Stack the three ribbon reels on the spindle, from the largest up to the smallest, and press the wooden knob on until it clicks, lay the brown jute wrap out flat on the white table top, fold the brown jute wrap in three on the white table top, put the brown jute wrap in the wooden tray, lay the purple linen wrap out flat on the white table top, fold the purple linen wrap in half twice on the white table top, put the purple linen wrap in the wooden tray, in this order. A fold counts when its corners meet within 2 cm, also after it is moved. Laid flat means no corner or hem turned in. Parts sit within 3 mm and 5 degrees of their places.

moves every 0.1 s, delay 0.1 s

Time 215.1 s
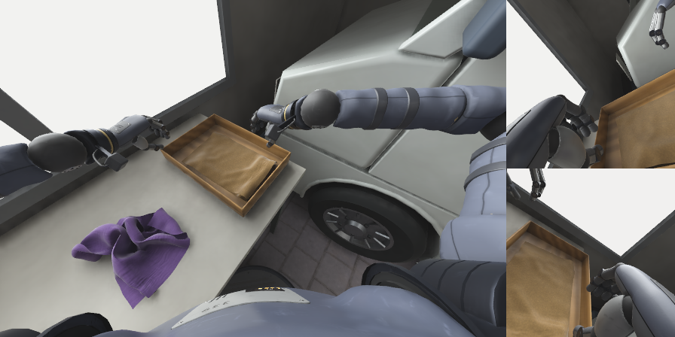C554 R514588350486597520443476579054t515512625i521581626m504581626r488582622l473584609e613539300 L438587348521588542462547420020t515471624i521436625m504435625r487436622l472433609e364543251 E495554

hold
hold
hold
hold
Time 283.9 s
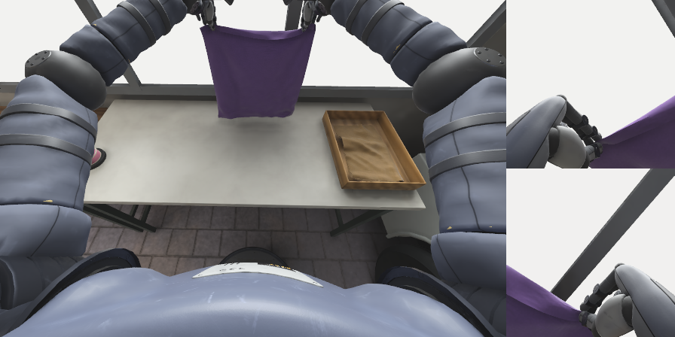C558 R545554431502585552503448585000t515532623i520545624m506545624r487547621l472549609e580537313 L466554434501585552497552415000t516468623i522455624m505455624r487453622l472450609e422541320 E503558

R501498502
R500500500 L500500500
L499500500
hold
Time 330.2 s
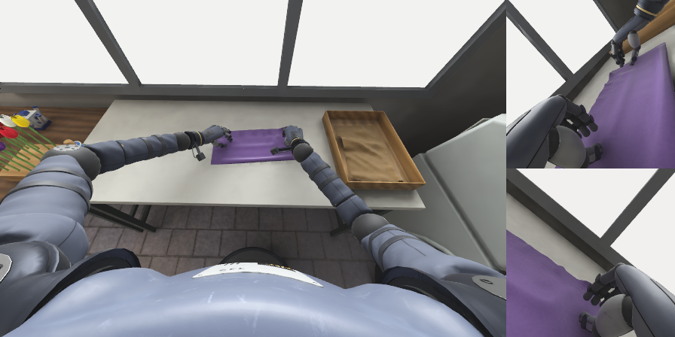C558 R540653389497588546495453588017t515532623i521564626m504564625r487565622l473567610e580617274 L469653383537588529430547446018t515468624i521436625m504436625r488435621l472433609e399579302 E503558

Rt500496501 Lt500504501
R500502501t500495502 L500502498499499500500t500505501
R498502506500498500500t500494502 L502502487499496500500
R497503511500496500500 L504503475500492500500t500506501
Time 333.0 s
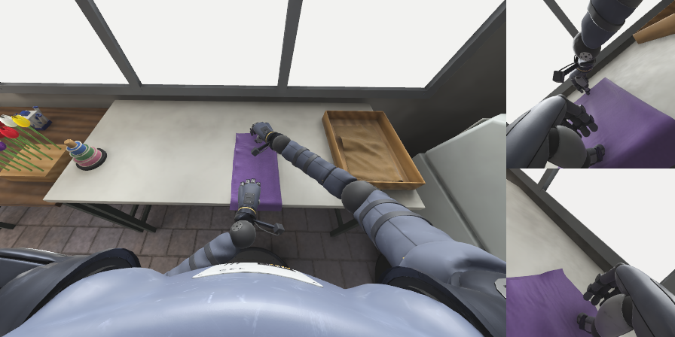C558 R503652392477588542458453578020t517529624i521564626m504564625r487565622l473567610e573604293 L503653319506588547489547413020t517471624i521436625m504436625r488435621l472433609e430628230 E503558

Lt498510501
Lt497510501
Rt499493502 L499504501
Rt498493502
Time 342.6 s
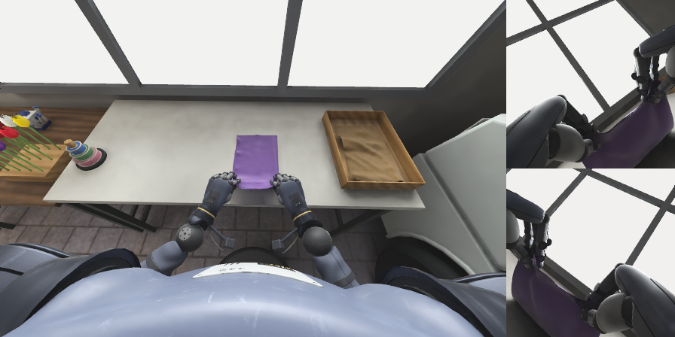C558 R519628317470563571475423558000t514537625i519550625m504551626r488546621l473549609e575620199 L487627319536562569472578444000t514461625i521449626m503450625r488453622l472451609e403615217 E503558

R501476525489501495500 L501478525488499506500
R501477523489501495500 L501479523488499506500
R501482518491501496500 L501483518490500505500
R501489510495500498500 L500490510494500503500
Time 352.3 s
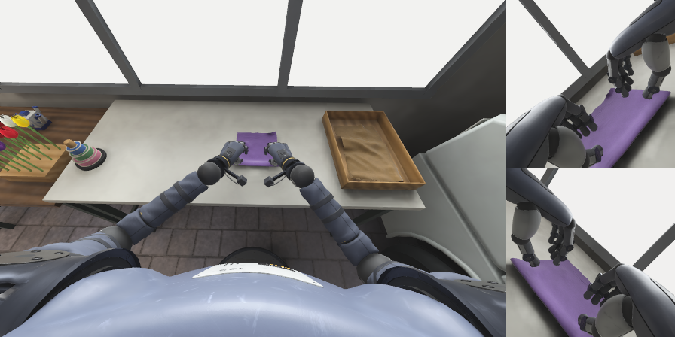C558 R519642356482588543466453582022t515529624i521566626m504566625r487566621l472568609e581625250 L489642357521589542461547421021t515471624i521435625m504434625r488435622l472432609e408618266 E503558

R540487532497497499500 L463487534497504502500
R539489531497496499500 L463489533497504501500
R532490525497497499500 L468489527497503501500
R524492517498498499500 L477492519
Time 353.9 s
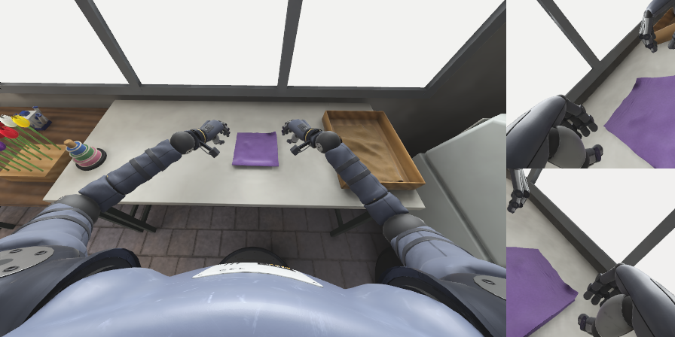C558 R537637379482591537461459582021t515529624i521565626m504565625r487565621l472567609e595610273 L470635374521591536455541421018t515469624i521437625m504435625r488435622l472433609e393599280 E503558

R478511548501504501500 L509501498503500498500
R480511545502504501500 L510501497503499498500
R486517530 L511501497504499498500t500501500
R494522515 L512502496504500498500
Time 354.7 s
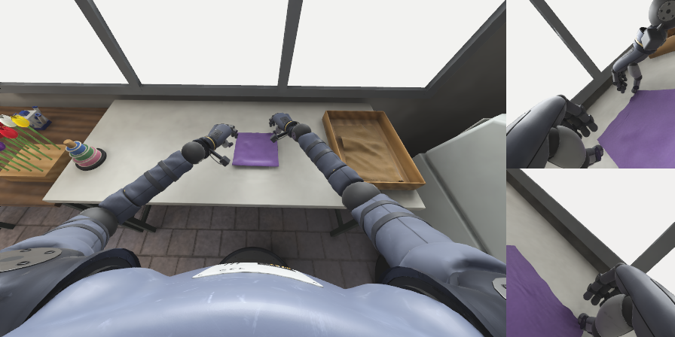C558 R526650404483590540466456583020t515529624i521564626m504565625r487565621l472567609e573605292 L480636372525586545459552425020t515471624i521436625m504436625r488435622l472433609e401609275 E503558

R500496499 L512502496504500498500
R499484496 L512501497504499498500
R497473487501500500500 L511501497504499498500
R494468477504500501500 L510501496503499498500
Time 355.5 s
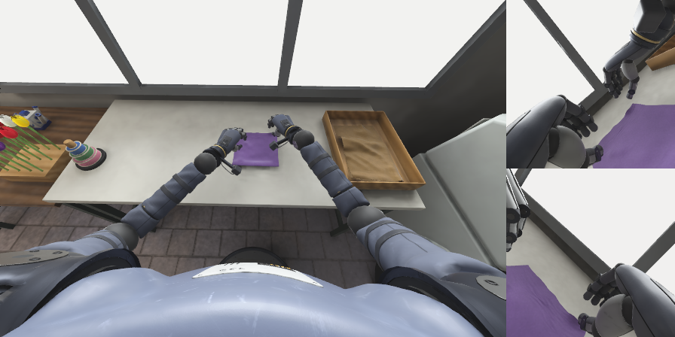C558 R522639388479585549467447578020t515530624i521564626m504565625r487565621l472567609e578616276 L489637369529579554463562431020t515471624i521436625m504436625r488435622l472433609e412619268 E503558

R489497457508499504500 L505500499
R491498468506499503500 L503500499501499499500
R495499484
R498501495501499500500 L501501500500500500500
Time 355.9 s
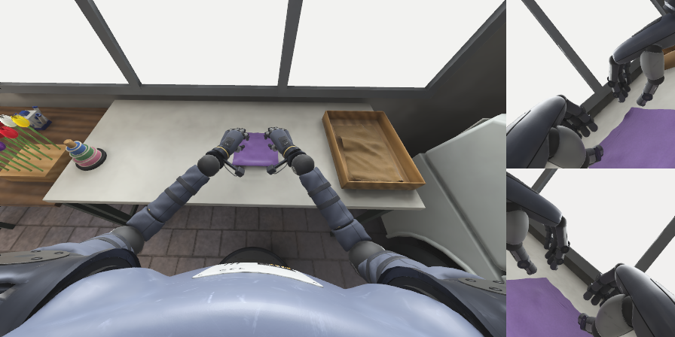C558 R518637370474577558469436571020t515530624i521564626m504565625r487565621l472567609e577625256 L492637369530577556464564432020t515471624i521436625m504436625r488435622l472433609e415621266 E503558

hold
R500501500500500500500
hold
hold
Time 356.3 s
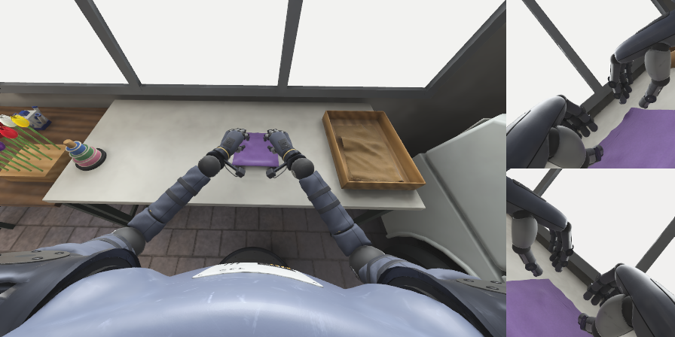C558 R517637368474577559469436570020t515530624i521564626m504565625r487565621l472567609e577625254 L492637369530577556464564432020t515471624i521436625m504436625r488435622l472433609e415621266 E503558

hold
R499512501 L499512501
R499524501 L499524501501500500500
R500528500 L500528500
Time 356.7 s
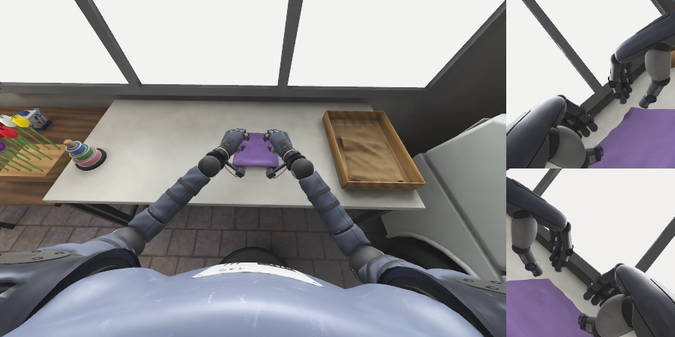C558 R517639368474577559469436570020t515530624i521564626m504565625r487565621l472567609e576626254 L492639369530577556464564432020t515471624i521436625m504436625r488435622l472433609e416621265 E503558

R500526500 L500526499
R500522500 L500521500
R500516500 L500515500
R500508500 L500509500
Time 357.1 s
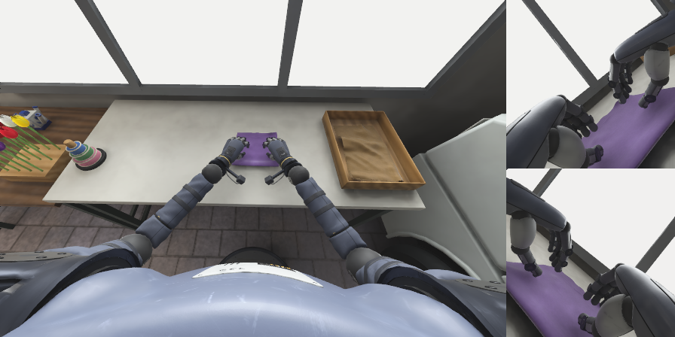C558 R517650369474577559469436570020t515530624i521564626m504565625r487565621l472567609e575626253 L492650369530576557464564433020t515471624i521436625m504436625r488435622l472433609e420624262 E503558

hold
hold
Rt500498501
R500501498 L500501498
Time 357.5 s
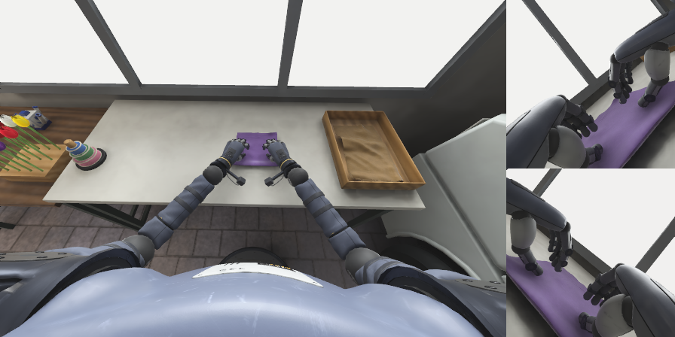C558 R517652369474577559469436570019t515531624i521564626m504565625r487565621l472567609e574626253 L492652369530576557464565433018t515469624i521436625m504436625r488435622l472433609e421624261 E503558

R500500486t500497501 L500501487t500503500
R499500474 L499500474t500503501
R499500466t501496501 L498500466t500504501
R499501463t501495501 L499500463t500505501
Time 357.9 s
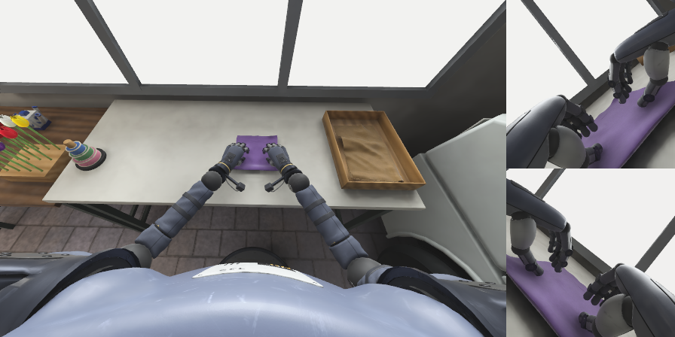C558 R517652361474577559469436570018t515531624i521564626m504565625r487565621l472567609e574628247 L491652361530577557464564432018t515469624i521436625m504436625r488435622l472433609e420625256 E503558

R499501463 L499500463e496502465
R499501464 L499501464e496500465
R499501464t500495500 L499501463t501504501e499499464
R499501463 L499501463t501505501e501498462
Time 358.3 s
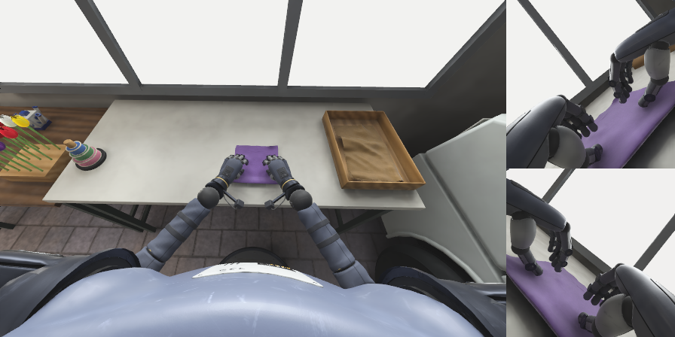C558 R516652345474577559469436570019t515531624i521564626m504565625r487565621l472567609e574629231 L491652346530576557464564433019t515469624i521436625m504436625r488435622l472433609e419626241 E503558

R499501463t500495500 L499501463e502496462
R499501463t500495501 L500501463e503494461
R499501463 L499501463t500505501e504492461
R499501464 L499501464t500506501e504491461
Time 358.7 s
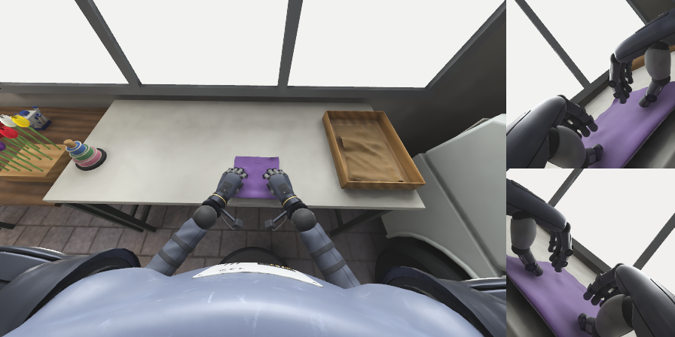C558 R516652329474577559469436570020t515529624i521564626m504565625r487565621l472567609e573627215 L490652329530576557464565433019t515470624i521436625m504436625r488435622l472433609e419625224 E503558

R499501469 L499501469e505490466
R499501476 L499501476e505491474
R500502487 L500501486e503495485
Le501499495
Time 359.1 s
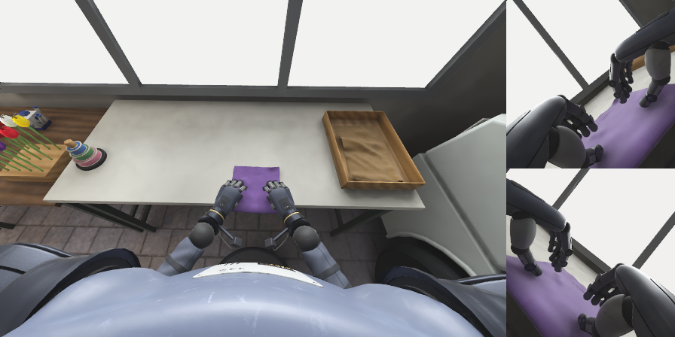C558 R515652316474577559469436570021t515529624i521564626m504565625r487565621l472567609e572622202 L490652317530576557464565433020t515470624i521436625m504436625r488435622l472433609e421620210 E503558

Lt500505502
hold
hold
hold
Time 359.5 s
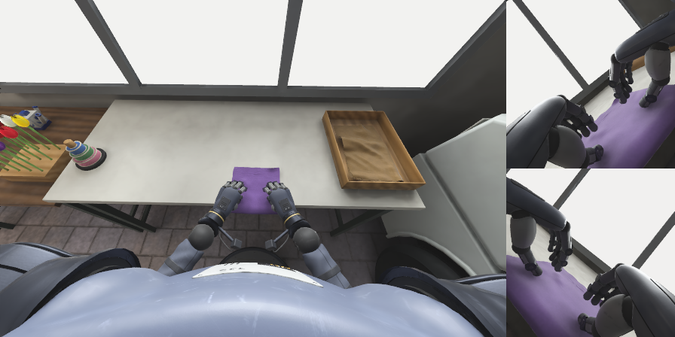C558 R515652316474577559469436570020t515529624i521564626m504565625r487565621l472567609e572622201 L490652317530576557464565433020t515470625i521436625m504436625r488435622l472433609e421620208 E503558

R500487500t500491501i500505500m500504500r500505500l500505500 L500488500t500509500i500497500m500497500r500496500l500497500
R500474497501500501500t500480500i500513500m500513500r500512500l500513500 L500475497t500519499i500489500m500488500r500489500l500489500
R500476486505500503500t500480499i500519500m500517500r500515501l499519500 L499476487505500497500t500521499i500481500m500480500r500486500l499481501
R501488474509500504500t500488499m500515500r500514500l500514500 L497488474509500495500t500513499m500484500r500487500l500484500
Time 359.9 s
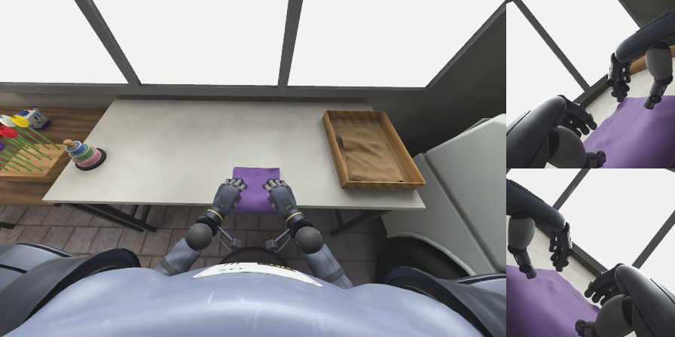C558 R515645314473575560469434569041t515517625i521573626m504572625r487573622l472576610e573621199 L490645315530576558464565433039t515483625i521429625m504429625r488429622l472426609e419619208 E503558

R502500464512500506500r500510500 L497500464512500494500t500505500r500489500
R502509461514500507500l501502499 L497509460514500493500
R501515463515500507500r500502500 L497515462514500492500t500499500i500499500
R501518467515500506500t500501500 L497517466514500492500e529486480
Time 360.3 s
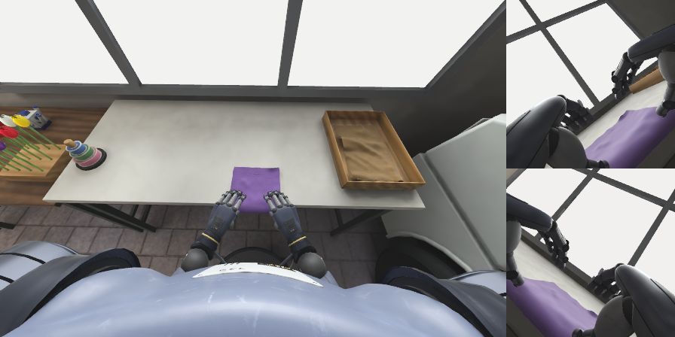C558 R516645300467560573476420555060t515509624i521584626m504584625r487585622l473586609e572613186 L489645301537560570472580447060t515492625i521416625m504416625r488416622l472413609e432610188 E503558

R500521472515500506500 L498520473514500493500e511498497
R499522478514500506500 L498523479514500493500e499508509
R500519485511500505500e498509511 L498521485511500494500e494512514
R500515491508500504500e504510513 L499515491508500495500e492511514
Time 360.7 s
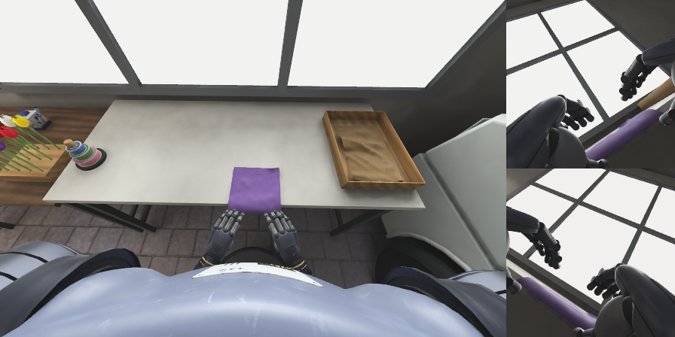C558 R516653288463540584483408537060t515509624i521584626m504584625r487585622l473587609e568611182 L488653289543540581481592465060t515491625i521416625m504416625r488415622l472413609e440608185 E503558

R500509495505500503500 L500508496e494507509
L500503499501500500500e498502503
Le500500501
L500500500500500500500
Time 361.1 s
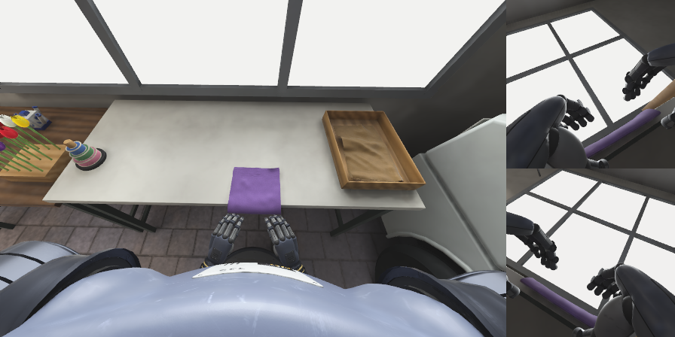C558 R516656286461533586487406531060t515509624i521584626m504584625r487585622l473587609e569614186 L488656287544534583484594470060t515491625i521416625m504416625r488415622l472413609e437611188 E503558

hold
R501502503 L500502502
R501510513 L501511513501500499500e494512516
R501519524 L501519524e489522530
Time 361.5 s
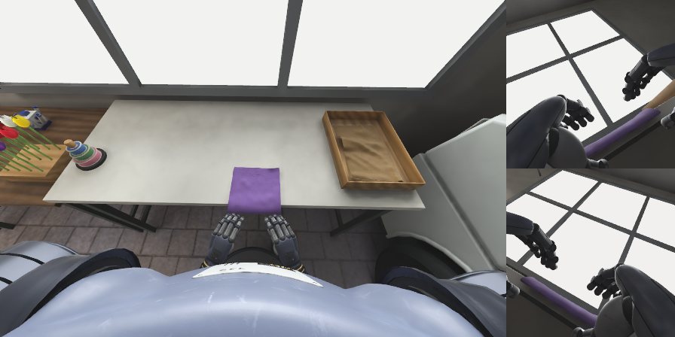C558 R516657288461534586487406531060t515509624i521584626m504584625r487585622l473587609e569614187 L488657288544534583484594470060t515491625i521416625m504416625r488415622l472413609e437611189 E503558

R501517530500499499500 L501517529e486521533
R501510530 L501510529e487516530
R501505526500500500500 L501505527500500500500e493512525
R501501523 L501501523
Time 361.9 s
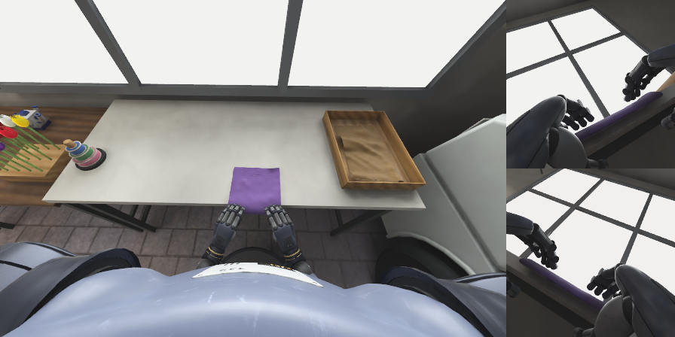C558 R516663300461534586486406530060t515509624i521584626m504584625r487585622l473587609e568621197 L488663300544533584485595471060t515491625i521416625m504416625r488415622l472413609e432619201 E503558

R501500514 L500500514
hold
hold
R500499499
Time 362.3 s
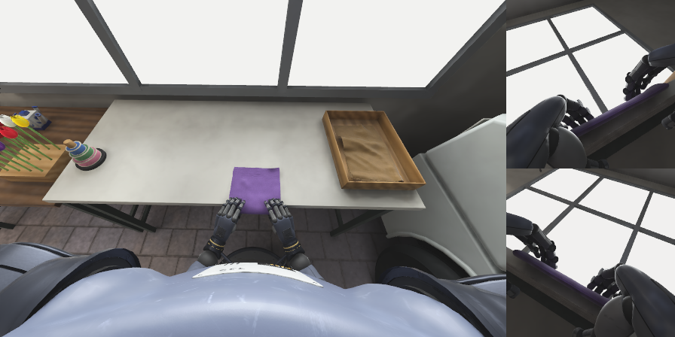C558 R516663305461533586486406530060t515509624i521584626m504584625r487585622l473587609e567623201 L488663306544533584485595471060t515491625i521416625m504416625r488415622l472413609e432622207 E503558

hold
hold
R500499500t500505500i500496500m500496500r500496500l500494500 L500499500t500496500i500504500m500504500r500504500l500505500
R500498500t500506500m500495500r500495500l500493500 L500498500t500495500i500505500m500505500r500505500l500506500
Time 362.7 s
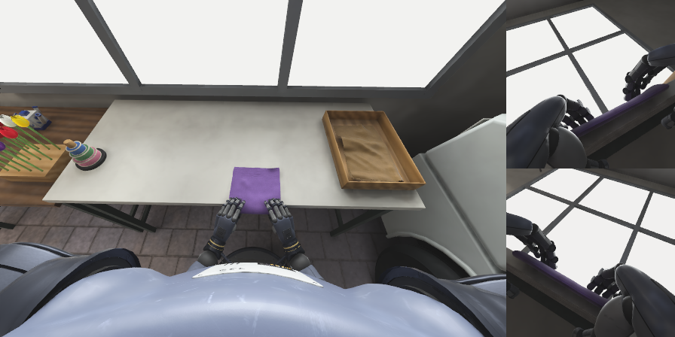C558 R516663305461533586486406530060t515510624i521584626m504584625r487585622l473587609e567623201 L488663306544533584485594471060t515491625i521416625m504416625r488415622l472413609e432622207 E503558

R500498500i500495500m500495500r500495500l500494500 L500497500t500495500i500505500m500505500l500506500
R500498500t500504500i500495500m500495500r500495500l500494500 L500497500t500496500i500505500m500505500r500505500l500506500
R500497500t500504500i500495500m500495500r500495500l500493500 L500497500t500496500i500505500m500505500r500505500l500506500
R500497500i500495500m500495500r500495500 L500498500t500496500i500505500m500505500r500505500l500506500
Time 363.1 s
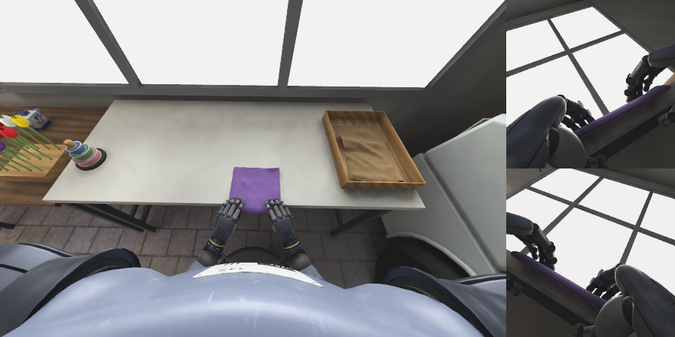C558 R516662305461533586486406530047t515516624i521578626m504577625r487578622l473578609e567623201 L488662306544533584485594471048t515485625i521422625m504422625r488421622l472422609e432622206 E503558

R500498499t500504500i500495500m500495500r500495500l500494500 L500498500t500496500i500505500m500505500r500505500l500506500
R500497500t500503500i500494500m500495500r500495500l500494500 L500497500t500496500i500505500m500505500r500506500l500506500
R500497500t500504500i500494500m500495500r500494500 L500497500499500500500t500496500i500505500m500505500r500506500l500506500
R500497500499500499500t500504500i500494500m500495500r500494500l500495500 L500497500t500495500i500505500m500505500r500506500l501505500
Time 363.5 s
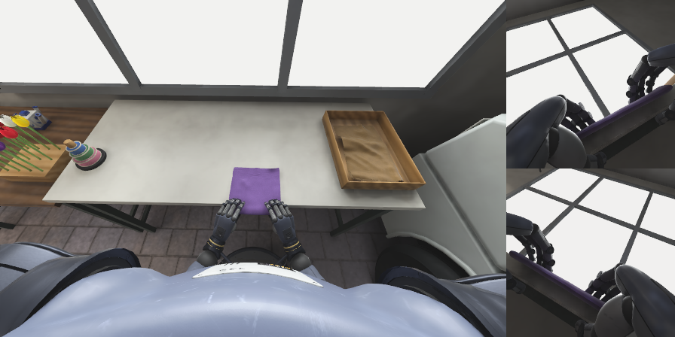C558 R516661305461533586486406530037t515520624i521571626m504571625r487572622l473570609e568622200 L488661306544533584485594471037t515480625i521428625m504428625r488428622l472430609e431621206 E503558

R500497500t500504500i500494500m500495500r500494500l500495500 L500497500t500495500i500505500m500506500r500506500l501505500
R500497500t500504500i500494500m500495500r500494500 L500497500t500495500i500505500m500506500r500506499l500505500
R500498500t500504501i500493500m500495500r500494500l500496500 L500497500t500495500i500505500m500506500r500506499l500505500
R500498500t500504500i500493499m500495500r500494500l500496500 L500498499t500495500i500506500m500506500r500506500l500505500
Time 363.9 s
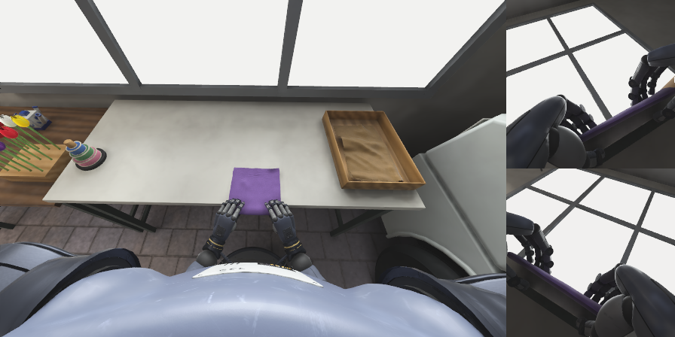C558 R516660305461535586485406531026t515524624i521565626m504566625r487565622l473565609e568622199 L488660306544533583485594470026t515475625i521434626m504434626r488435622l472436609e431621205 E503558

R500498500t500504500i500492499m500494500r500494500l500496500 L500498499t500495500i500506500m500506500r500505500l500505500
R500498500t499506500i500492499m500494500r500494500l500496500 Lt500495500i500506500m500507499r500505500l500505500
Rm500494500r500493499l500496500 L500499500t500495500i500507500m500507499r500506499l500505500
R500499500t500505500i500492499m500494499r500493499l500496500 L500499500t500494500i500507500m500508499r500506499l500505500
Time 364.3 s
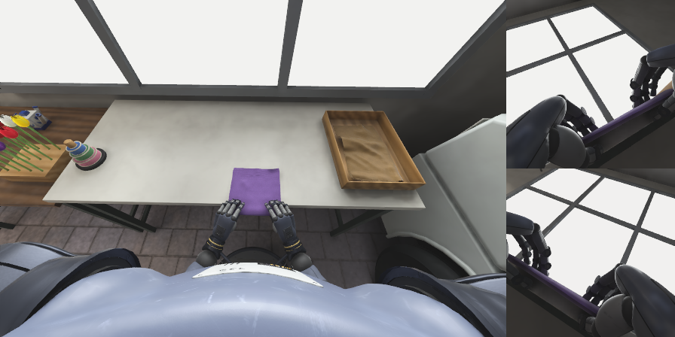C558 R516658305461534586485406531015t515530625i521560626m504560626r487559622l473560609e568622199 L489659306544533583485594470015t515469625i521439626m504439626r488440622l472442609e431621204 E503558

Rt500506500i500492499m500493499r500493499l500496500 L499499500499500501500t499494500i500508499m500508499r500506500l500505500
R501500500499500500500t500507499i500492499m500493499r501493499l500496500 Lt499494500i500509499m501508499r500506500l500505500
R501500500t500507499i499495499m500493499r501493499l500496500 L500500501t499493499i500510498m501509498r500506499l500505500
Rt499507500i499498499m500492499r501493499l500496500 Lt499492499i500506498m501504498r500508499
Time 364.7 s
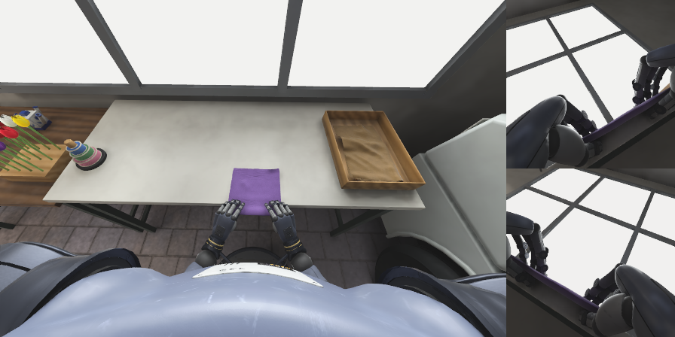C558 R516657305461534585485406531006t516535625i522555627m504555627r487554623l473555609e569621199 L489658306544534583484594470006t516465625i521444627m504444627r487445623l472448609e430620204 E503558

Rt499505500m500492499l500496500 Lt499492499i500503499
R500499501t499506499m501497498r501497498l500496500 L500500502t499491499m500502498r501505499
R500485501497500499500t499509499 L500485502497500501500t499492499i499506499m500503499
R500469502495500498500 L499469502495500502500t500487496i499510497m500504499r501505498
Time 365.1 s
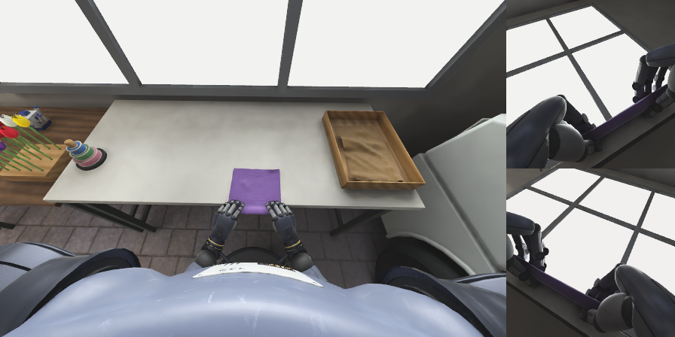C558 R516656305461536585485407532001t515538625i521555626m504553627r487551622l472550609e569621198 L489656305544535583484594469002t516463626i522447626m504446626r487448623l472451609e430620203 E503558

R500463501495500498500 L499462502495500502500t501480493i499512496m500506498
R500468500495500498500t500507498i500495499m500497499 L500468500496500502500t501480492i499513495r500502499
R501481500t501513495i500491497m500494498 L500481500498500502500t500485495i499510497m500505498
R501494500t501519492i499487495m500493497r500499499 Lt500485495i498508497
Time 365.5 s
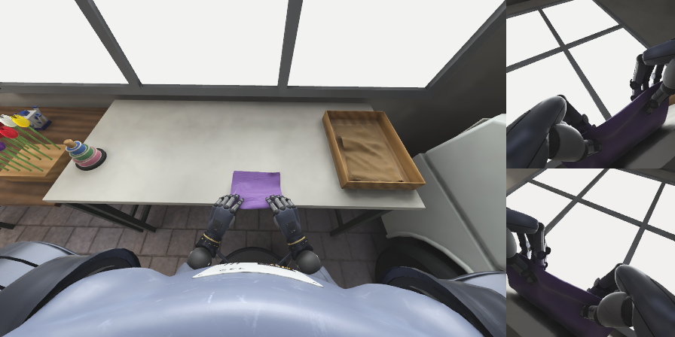C558 R516642305462543582482410539000t516540626i521557627m504554626r488550621l473549609e572617191 L488643306542542580481591463000t516464626i522450626m504448626r488452621l472451609e426615196 E503558

Rt501521491i499487495m500492496
L500500500t500483495i498509497
Rm501493497 Lt501482494i499511496m501505498
R500498502 L500498501t501479493i499512496
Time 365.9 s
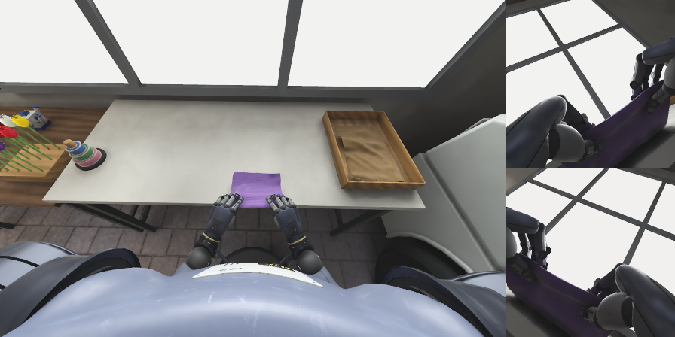C558 R516642305462543582482410539000t516540625i521556626m503552626r488550621l473549609e573616190 L489642306542542580480591463000t515463626i521449626m504448626r488453621l472451609e426614196 E503558

R501489512498500499500 L500490512498500500500t501477492i498512495m501506497
R501480523496500498500 L500480524496500501500t500482495i498509497m500505498
R501473532496500498500 L501472532495500503500t500485495m500504498
R501468536495500498500 L501467535495500503500t501483494i500511496
